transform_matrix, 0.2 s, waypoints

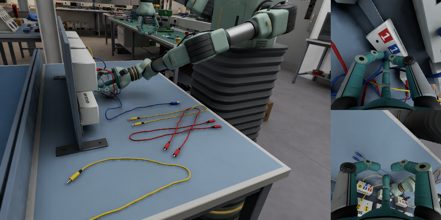R 421 -251 231, 0 0 -100, -8 100 0, 26, tips 0 -22 132, 18 10 132, -18 11 132. L 722 -21 64, 97 -1 -23, 23 -5 97, 7, tips 0 7 145, 12 -6 146, -12 -6 146. Base. Camera 828 814 384, -41 -79 -46, -90 43 8
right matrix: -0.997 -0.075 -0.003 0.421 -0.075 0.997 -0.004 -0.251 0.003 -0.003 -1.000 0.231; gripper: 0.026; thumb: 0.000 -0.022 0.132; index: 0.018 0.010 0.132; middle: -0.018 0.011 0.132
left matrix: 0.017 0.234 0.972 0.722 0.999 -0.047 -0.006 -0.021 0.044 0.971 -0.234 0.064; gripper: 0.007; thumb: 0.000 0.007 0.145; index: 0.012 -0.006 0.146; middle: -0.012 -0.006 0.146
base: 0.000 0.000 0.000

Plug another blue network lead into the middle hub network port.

right thumb: 0.000 -0.021 0.132; index: 0.017 0.010 0.132
left matrix: 0.017 0.235 0.972 0.722 0.999 -0.047 -0.006 -0.021 0.044 0.971 -0.235 0.064; gripper: 0.000; thumb: 0.000 0.013 0.145; index: 0.010 -0.005 0.144; middle: -0.010 -0.006 0.144
